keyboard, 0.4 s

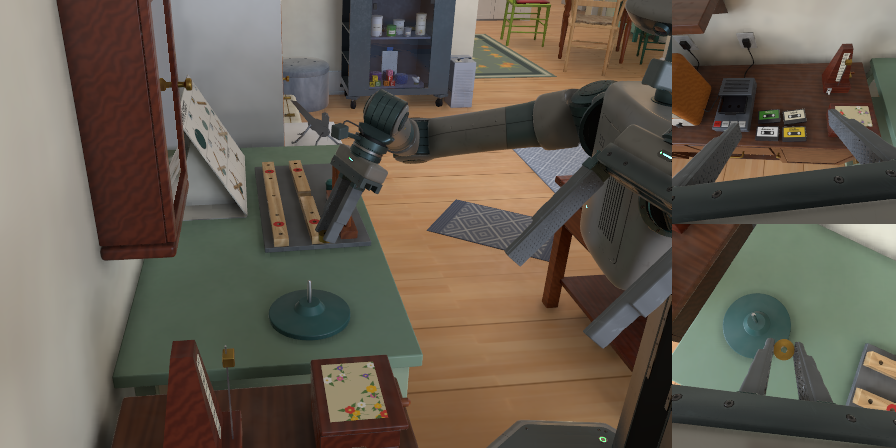R -10 600 1136, -42 88 -20, -43 0 90, 29. L 216 335 526, -66 73 -17, -28 -2 96, 128. Base. Camera 743, 1 46 89, 100 -1 0

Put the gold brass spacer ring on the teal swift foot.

R> a1 f16 s46 q1 x29
